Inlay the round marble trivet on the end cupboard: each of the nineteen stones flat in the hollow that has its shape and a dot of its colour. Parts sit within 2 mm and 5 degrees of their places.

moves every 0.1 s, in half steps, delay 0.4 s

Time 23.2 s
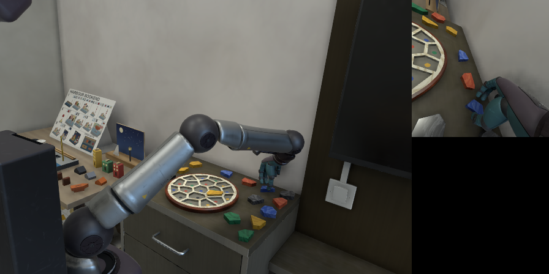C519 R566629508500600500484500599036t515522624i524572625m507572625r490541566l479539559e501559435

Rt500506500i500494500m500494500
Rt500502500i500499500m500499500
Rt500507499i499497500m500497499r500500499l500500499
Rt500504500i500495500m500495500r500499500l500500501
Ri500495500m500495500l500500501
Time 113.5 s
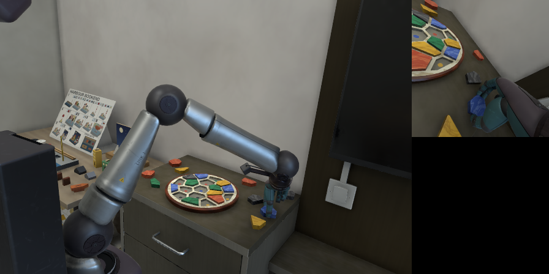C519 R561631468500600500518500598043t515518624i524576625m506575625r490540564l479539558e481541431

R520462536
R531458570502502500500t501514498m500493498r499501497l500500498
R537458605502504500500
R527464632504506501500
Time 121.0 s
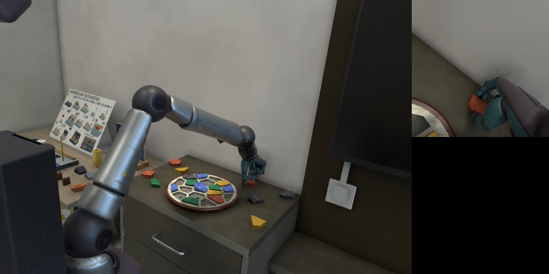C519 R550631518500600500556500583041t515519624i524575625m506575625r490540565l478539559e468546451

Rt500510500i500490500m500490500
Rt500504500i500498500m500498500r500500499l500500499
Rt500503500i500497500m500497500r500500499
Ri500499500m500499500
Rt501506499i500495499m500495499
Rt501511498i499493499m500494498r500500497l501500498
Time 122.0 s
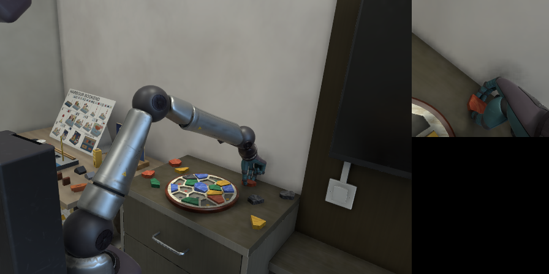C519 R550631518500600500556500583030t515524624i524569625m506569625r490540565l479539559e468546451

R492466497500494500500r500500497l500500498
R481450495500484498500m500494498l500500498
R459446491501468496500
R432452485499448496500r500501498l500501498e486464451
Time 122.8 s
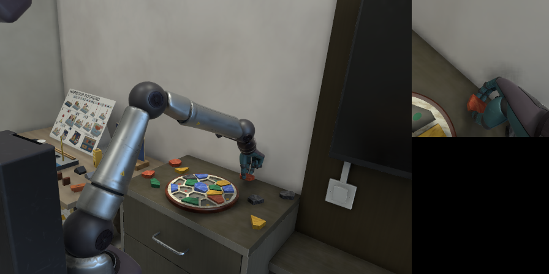C519 R547623518501600500547499588028t515525624i523568625m506568625r490540559l479539553e466543447

R396498477497416493500
R396500477495416495500r499501499l500501499
R396500477493416495500
R397500475493418495500
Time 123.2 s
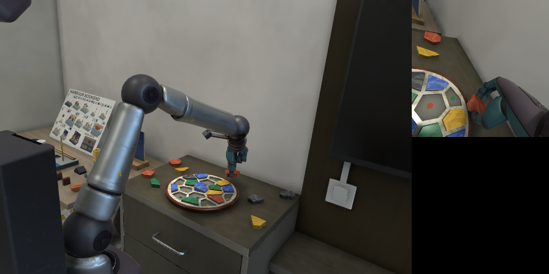C519 R531620514505600500506500600028t515525624i523568625m506568625r490541557l478541552e464537438

R397500475493418495500
R397498475491418494500
R398498477491418494500
R398500477489420494500
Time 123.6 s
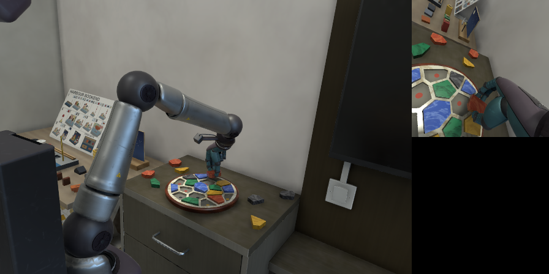C519 R515620511509600500460503592028t515525624i523568625m506568625r490542556l478542551e463535433

R406500479489426494500
R420502481491438494500
R444506485492454497500
R467516491
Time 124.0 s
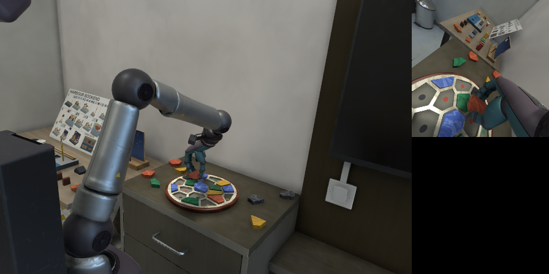C519 R498620507513599501424509564028t515525624i523568625m506568625r490542556l478542551e461533431

R487518496
Rt500513497r500501500
hold
hold
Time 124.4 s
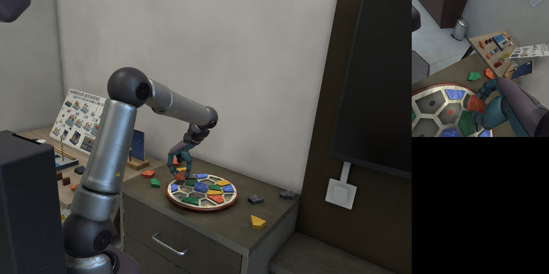C519 R486621505516599501407514535028t515525624i523568625m506568625r490542556l478542551e459533431

hold
hold
hold
R503498496
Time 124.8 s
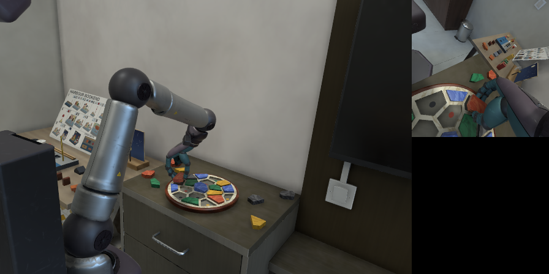C519 R485623505515599500407515532028t514525624i523568625m506568625r490543556l478542551e459533432

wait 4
R498504498
R499510496500500502500
R499512496e496504510
R499512496e496504510
R496508497e495502505
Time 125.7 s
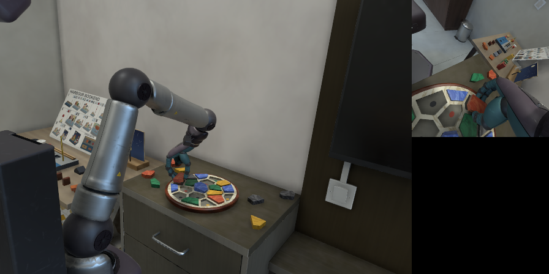C519 R485623504515599500407514533028t514525624i523568625m506568625r490543556l478542551e459533432

R495504495
R495502495
R495500495500500502500
hold
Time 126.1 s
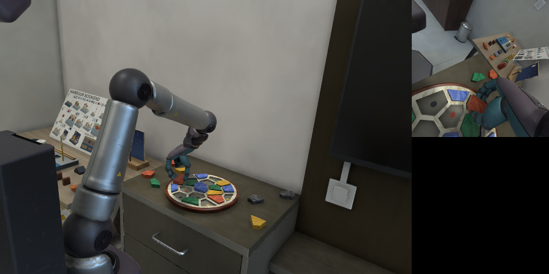C519 R485625504515599500406514533028t514525624i523568625m506568625r490543556l478542551e459533433

R497500495
R499500496500500502500
hold
R499500496
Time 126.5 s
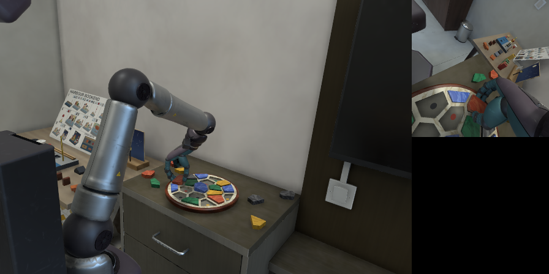C519 R484626504514599500406514533028t514525624i523568625m506568625r490543556l478542551e459533433

Rt503514497i500494499
Rt502507498i500497499m500497499
R499500496t500501500i499500500m500500501
R499498496t500498500i500502500m500502500
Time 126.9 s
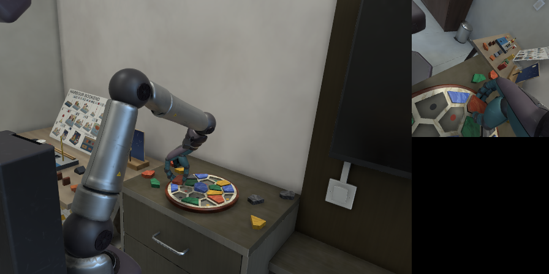C519 R484626504513599500406513533028t513525624i523568625m506567625r490543556l478542551e459533433

Rt500497500i500505500m500505500
R504488503t501491500i500511500m500511500r500499502l500499501
R510478512t502480500i500518500m500519500r500500504l501497503
R529472535t502484500r500499503l500499504
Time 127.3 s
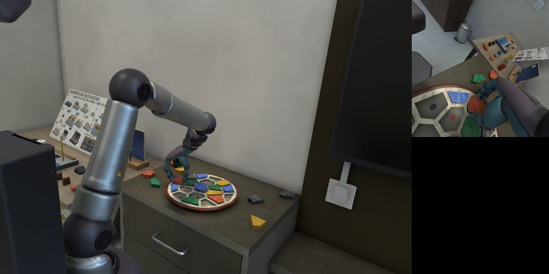C519 R484626504513599500406512533030t513523624i523568625m506568625r490543556l478542551e459533433

R554476564500502500500t501492500r500498506l501499503
R578482590502506502500r500498505l501500505
R596486605502508502500r500499505
R604486606501512504500r500500502l500500504
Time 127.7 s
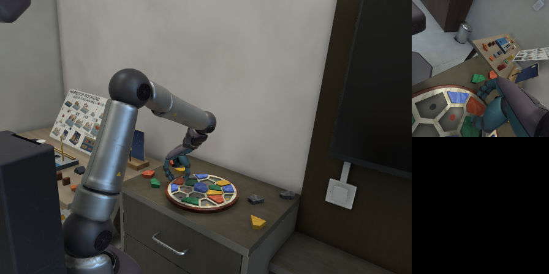C519 R484624504513599500406513532052t514513624i523580625m506580625r490542558l478540552e459534433

R611488601503516505500r500500502l500500502
R619490589503524507500i501501500r500500501
R628492572505534509500
R613494527505540509500
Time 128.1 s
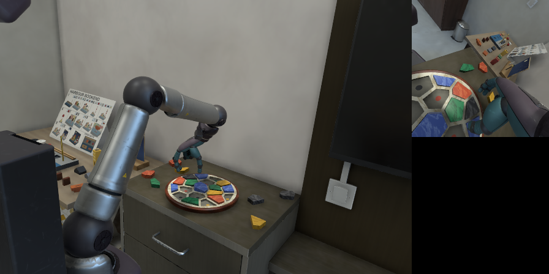C519 R495621517512599500407512535069t515505624i523588625m506588625r490540564l479539558e467540443

R575498466504544511500
R529500411505542509500e483428432
R486502376503534509500e452394411
R458506363503526507500e434394406
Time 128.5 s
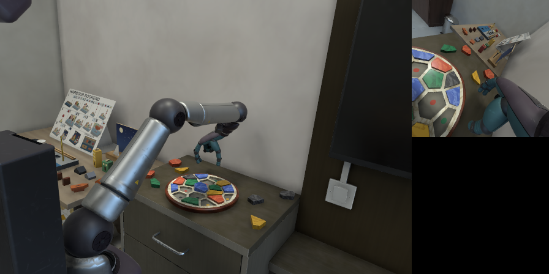C519 R514619533509600499411508545069t515505624i524588625m506588625r490540566l479539560e481557456

R440508360501520504500
R431510365499514504500
R429508375
R436512396500504502500
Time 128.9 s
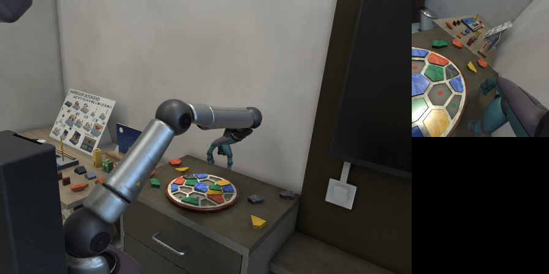C519 R522619524503600500424502565069t515505624i524588625m506588625r490540566l479539560e482551448

R455520430
R472524461
R489520482
hold
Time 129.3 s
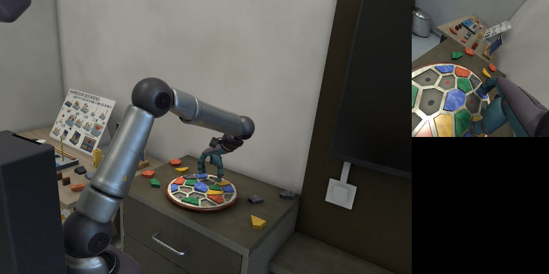C519 R512621502500600500430500572069t515505624i524588625m506588625r490540566l479539560e470537433

hold
hold
hold
R503498496
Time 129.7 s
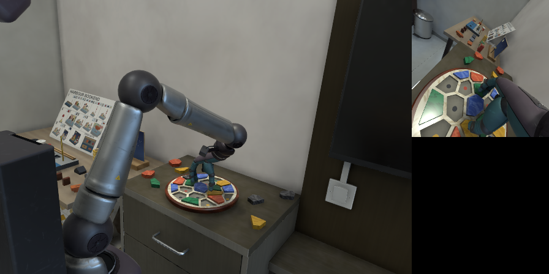C519 R506624493500600501431500572069t515505624i524588625m506588625r490540566l479539560e466533427

R505498493
R508498491
R508500489
R508500489
R508498489
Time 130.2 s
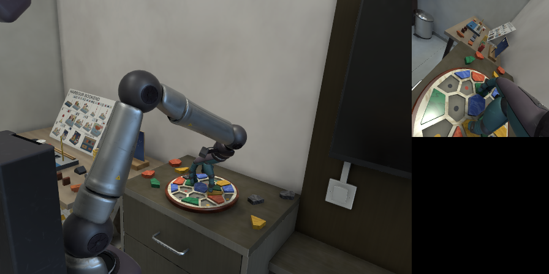C519 R506625493500600500431500572069t515505624i524588625m506588625r490540566l479539560e466533427

R506492491
R503486494
R501472496
R500464498
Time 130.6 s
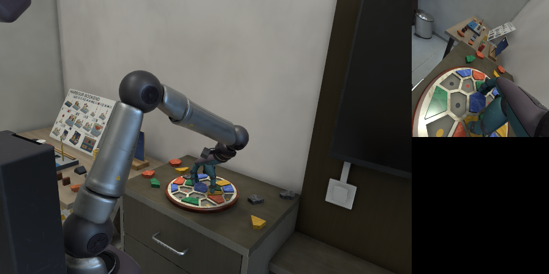C519 R507625491500600500431500572069t515505624i524589625m506589625r490540566l479539560e466533427

R500470498
R498482498
hold
hold
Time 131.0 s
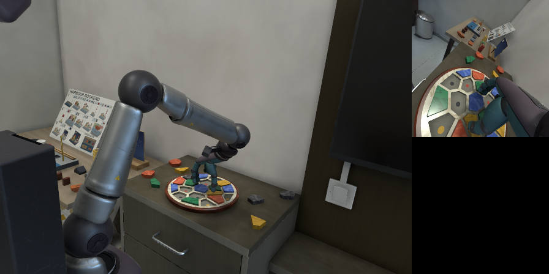C519 R508622491500600500431500572069t515505624i524589625m506589625r490540566l479539560e466533426

hold
R502482502t500505500i500495500m500495500
R506470511i499497500m500498500
R517470547i500496500m500496500
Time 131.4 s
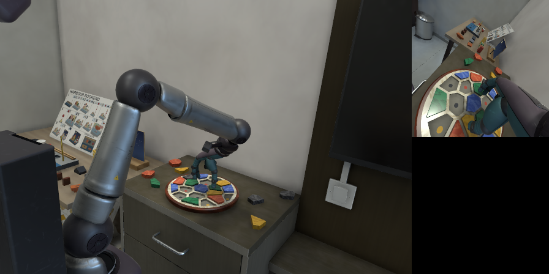C519 R508619491500600500431500572069t515505624i524589625m506589625r490540566l479539560e465533425

R526482587500498500500t500505500i500497500
R526494628500494500500t501500500i500499500m501500500
R516498651500490500500t501500500m500499500
R498498660500488500500t500499500e544570602
R481498663500486500500m500499500
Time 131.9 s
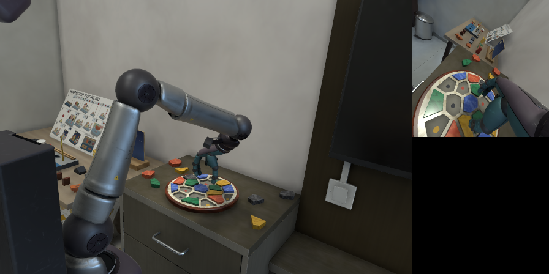C519 R509616493500600501431500572061t515509624i524585625m506585625r490540566l479539560e465533426

R465498661502486500500
R450500658502484500500
R431500649502484500500
R413500638502482498500
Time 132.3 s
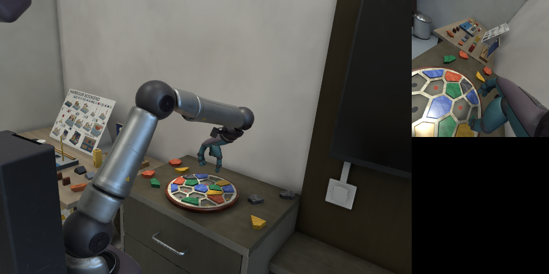C519 R512615515500600500428500569059t515510624i524584625m506584625r490540566l479539560e474542439

R388504613502482498500
R375510585502482498500
R377528545502486500500
R395542507502490500500
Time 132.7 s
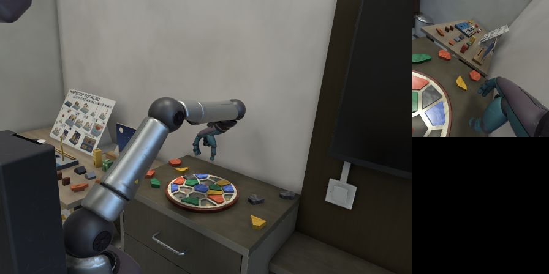C519 R506615541499600499422500562059t515510624i524584625m507584625r490540566l479539560e478556456

R426548482500494500500e460460487
R454544474e470466485
R477530480
hold
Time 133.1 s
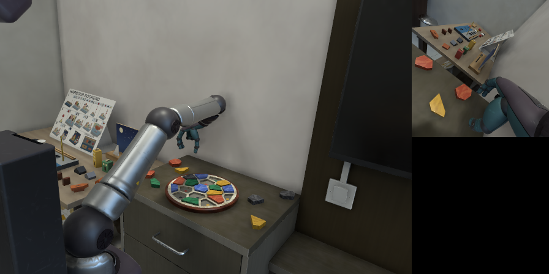C519 R487617558500600500416500554059t515510624i524584625m507584625r490540566l479539560e473563467

hold
hold
hold
R499514496
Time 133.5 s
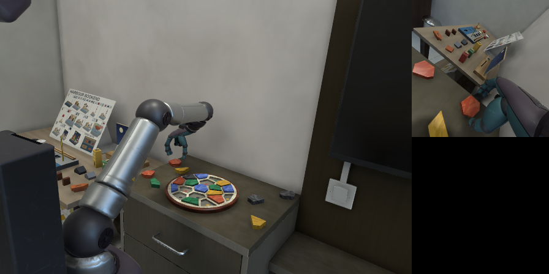C519 R477624555500600500415500552059t515510624i524584625m507584625r490540566l479539560e467558464

R499528496
R499534496
R501526496
R501514496
hold
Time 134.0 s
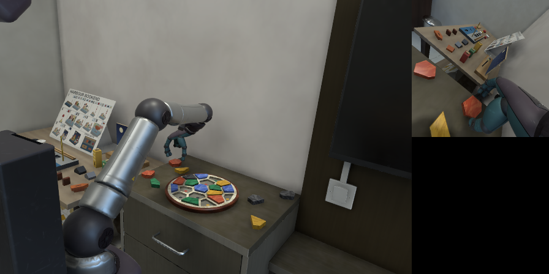C519 R477625555500600500415500552059t515510624i524584625m507584625r490540566l479539560e467557464

hold
hold
hold
Rt500510500i500489500m500490500
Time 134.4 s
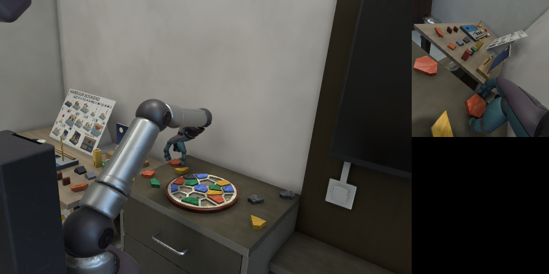C519 R476630554500600500415500552059t515510624i524584625m507584625r490540566l479539560e467558465

Rt500505500i500497500m500498500r500500499
Ri500497500m500497500r501500500
R500498498t500501500i500499500m500499500r501500500
Rt500507499i500495500m500495499r500500499l500500499
Rt501512498i499493499m500493498r499500497l500500497
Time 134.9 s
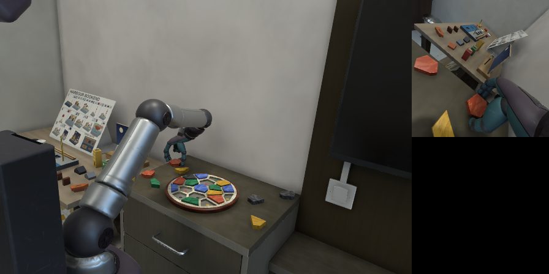C519 R476631554500600500415500552054t515512624i524581625m507581625r490540566l479539560e467558465

R500492498t501514498i499493499m500494499l501500497
R500480498t501514498i499491499m499493499r500500497
R511464506500502500500r500500497l501501498
R531452519500510500500l500500498
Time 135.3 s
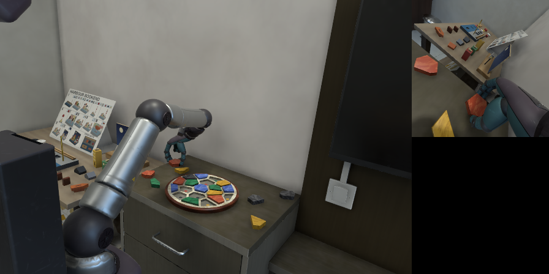C519 R476631554500600500415500552046t515516624i524578625m507577625r491540566l479539559e467558465

R563450525498528500500m500494499r500500497l500500498
R593456515496552499500l500500498
R607466493494572499500r500501497l500501498
R608478471492582497500
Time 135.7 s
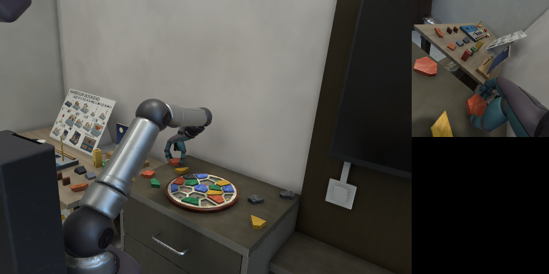C519 R477628555500600500415500552044t515517624i523577625m506575625r490540562l479540556e467558464

R597488451492586497500l500501498
R588496433493588495500r500501498e462436449
R576496419493590493500e446432447
R566496405493590493500e434434445
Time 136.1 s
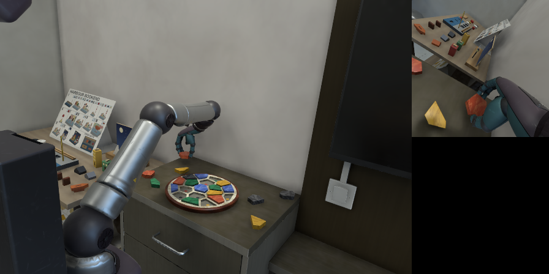C519 R489622557500600497429502570044t515517624i523576625m506575625r490540559l479540553e470559464

R556496394491590490500r499502499l500501499e429436442
R548498380491588490500e423440441
R534498368492586489500
R522498356492582489500
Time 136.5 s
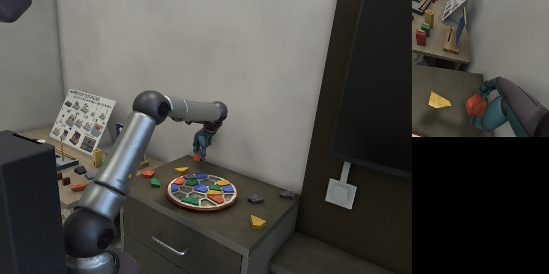C519 R504621548500600493471507595044t515517624i523576625m506575625r490542556l478541551e465549456

R503498359494570489500
R486500374495550491500
R479506405495530495500
R483516444496514497500
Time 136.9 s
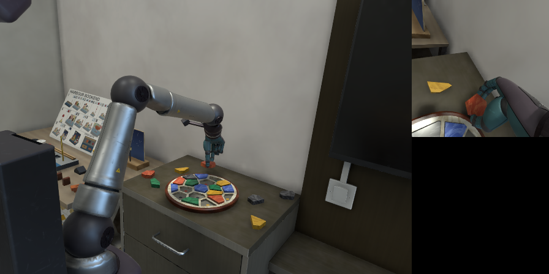C519 R512620530500599488521512597044t515517624i523576625m506575625r490543555l478542551e453539446

R492518474
R497514491498502500500
hold
hold
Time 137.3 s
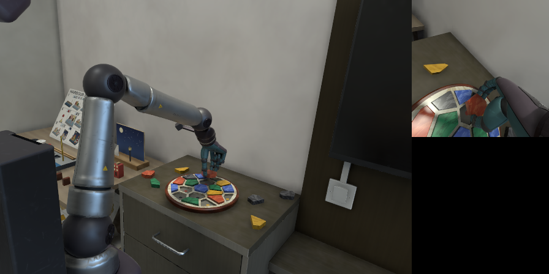C519 R512620509500599486552512585044t515517624i523576625m506575625r490543555l478542551e442532434

hold
hold
R500504500504498503500
R500510500510496504500
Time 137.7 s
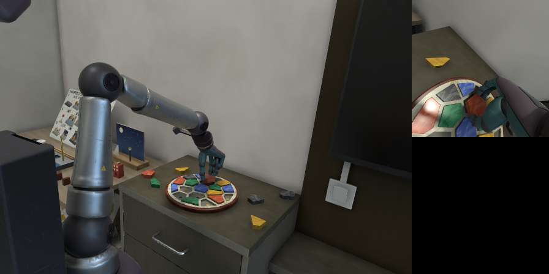C519 R511623506500599485554513583044t515517624i523576625m506575625r490543555l478542551e441531433

R500512498
R500510498
R500506500
R500504502502500500500
R502502502504500501500
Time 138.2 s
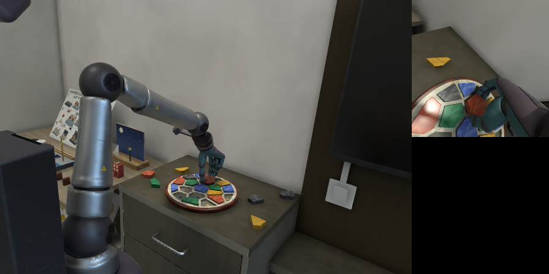C519 R511624507499599486553512584044t515517624i523576625m506575625r490543555l478542551e442531433

R502500502
R500498502504500499500
R500498502
hold
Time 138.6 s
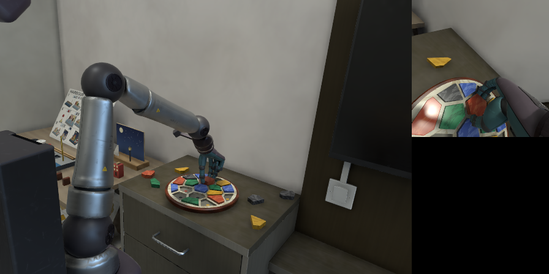C519 R511625507499599489553510584044t515517624i523576625m506575625r490543555l478542551e443531433

hold
hold
Rt500508499i500496499m500498499
Rt500501500i500501500m500500501
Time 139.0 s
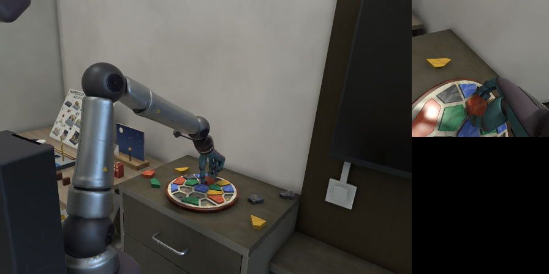C519 R511626507499600490553509585044t515517624i523576625m506574625r490543555l478542551e443531432

R500496500t500498500i500502500m500502500
R500492500t500496500i500504500m500504500
R502480500t500494500i500507500m500509500r500499502l500499501
R507468507t501496500i500505500m500507500r501496504l501497503
R524468536500502500500r500499505l501497504
R543476574500504500500r500499503l501499506
R553488610502510500500t500501500r500501505l500500505e519550605
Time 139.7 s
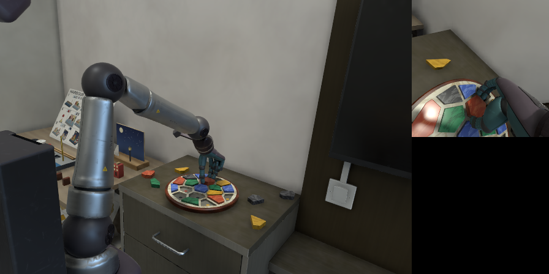C519 R511625508499600491553508585049t514514624i523578625m506576625r490543555l478542551e443531432

R545492633504516499500
R510494637507528497500
R465496624507538495500r500500502l501500501
R414498577509544495500
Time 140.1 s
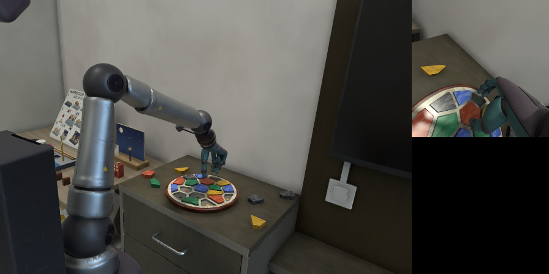C519 R514621513499600491553508584058t515510624i523583625m506583625r490541560l479539555e444532436

R378498525509544495500r500499501
R361496473509538497500r500499501l500500501
R358496440507532497500e366482437
R363500419504526499500e378480419
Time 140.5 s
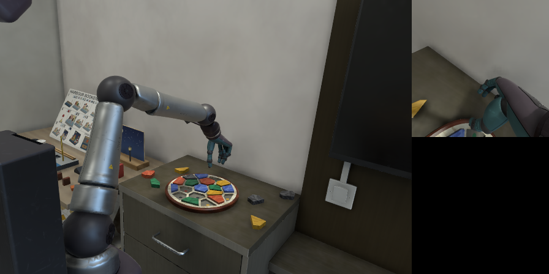C519 R518620534499600493564506577058t515511624i523583625m506583625r490541564l478539559e443542454

R369506408504522501500e388482407
R375510398502518500500
R382514393502514500500
R396516394500510500500
